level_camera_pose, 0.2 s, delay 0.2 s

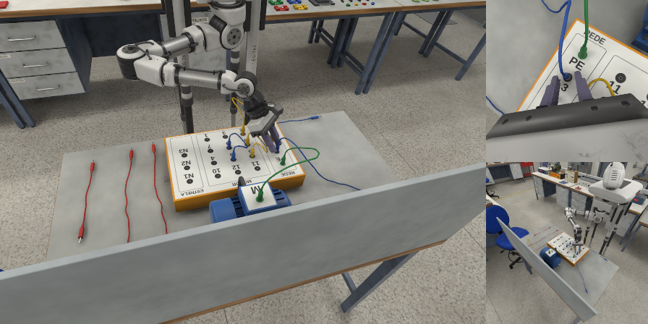R 139 661 675, 49 83 -27, -48 0 -87, 30. Base. Camera 746, 4 74 67, 100 -5 0
R535665419549583473452500413030 B500500500

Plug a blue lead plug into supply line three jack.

R533660419549583473452500412030
